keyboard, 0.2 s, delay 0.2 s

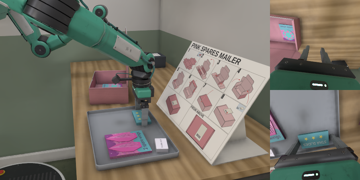R 21 420 821, 0 100 0, -19 0 98, 110. L -140 280 1308, 18 98 0, 1 0 100, 41. Base. Camera 436, 0 36 93, 100 0 0

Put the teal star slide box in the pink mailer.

R> x16
